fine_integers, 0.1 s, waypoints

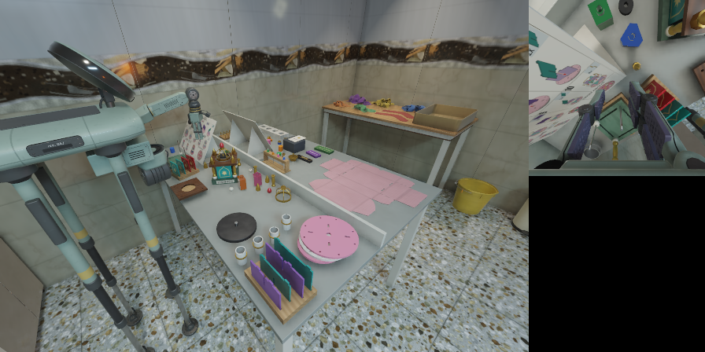R 581 282 198, 0 1 -100, -66 -75 0, 37. Base. Camera 72 -1000 663, 53 68 -51, 77 -63 -4
58107,28168,19823,-29347,11056,68,3687,0,0,0

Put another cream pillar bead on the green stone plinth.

60851,22921,20023,-29490,10671,69,3689,-15,-16,1
